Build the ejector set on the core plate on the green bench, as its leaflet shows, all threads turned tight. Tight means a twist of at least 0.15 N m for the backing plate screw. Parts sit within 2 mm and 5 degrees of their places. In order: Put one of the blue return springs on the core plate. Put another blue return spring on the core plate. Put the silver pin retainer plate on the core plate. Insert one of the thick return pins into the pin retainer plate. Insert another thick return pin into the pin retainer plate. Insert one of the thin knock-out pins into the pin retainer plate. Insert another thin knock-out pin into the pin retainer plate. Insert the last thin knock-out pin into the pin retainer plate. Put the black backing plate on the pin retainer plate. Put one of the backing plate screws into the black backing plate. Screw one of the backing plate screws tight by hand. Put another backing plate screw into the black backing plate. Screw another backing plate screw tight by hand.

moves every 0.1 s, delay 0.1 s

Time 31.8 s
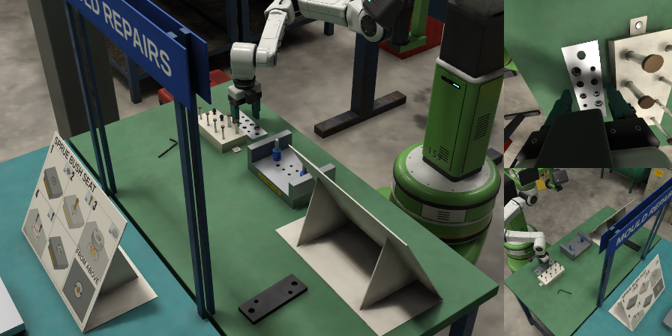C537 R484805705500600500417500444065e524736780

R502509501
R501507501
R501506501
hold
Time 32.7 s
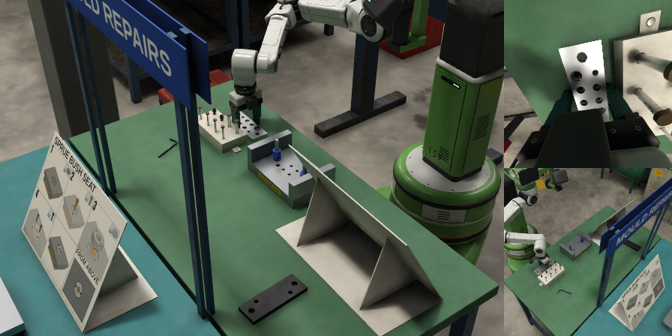C537 R484810705500600500417500444064e525740780

R501500500500500500460
R501500500500500500490
R501500500500500500490
R501500500500500500490
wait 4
R500491500
R500480500
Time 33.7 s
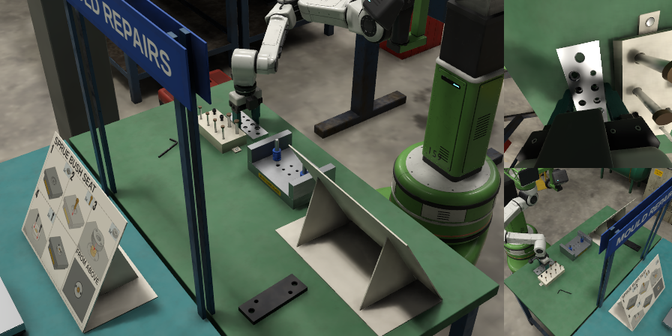C537 R484810705500600500417500444058e525740780

R500463499
R501450497e495468500
R505447488e492467497
R510452478e486471488
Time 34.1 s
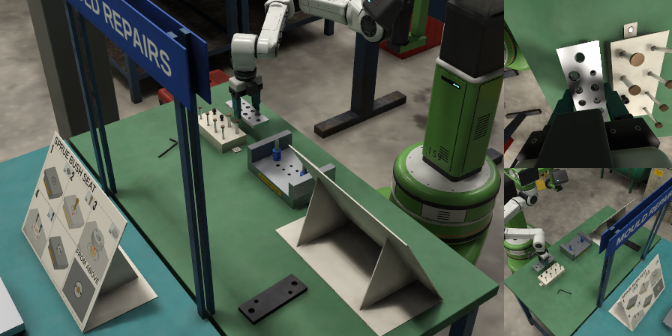C537 R485794704500600500417500445058e524732781

R516464467e480478482
R520475460
R522485455
R522491453
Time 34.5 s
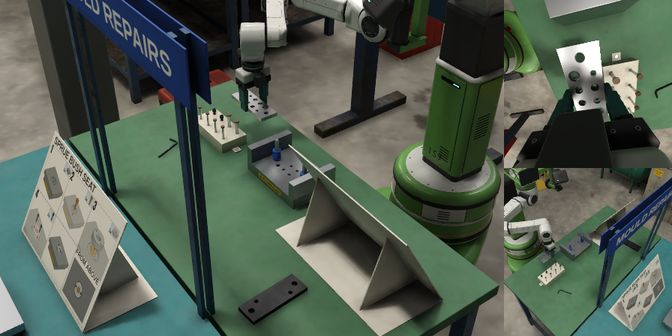C537 R492781689500600500417500445058e517723774

R522493452e473496460
R523493453500499500500e475493459
R524493453e477493456
R524493453e478495453
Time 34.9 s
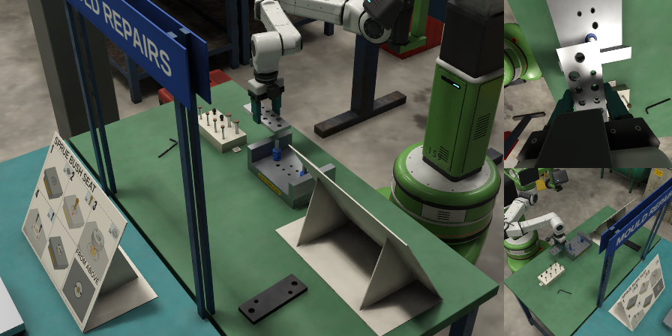C537 R501779669500600500417500444058e505721757

R523493453e481497450
R522494454e485494449
R522495456e488497451
R520494460e492496455
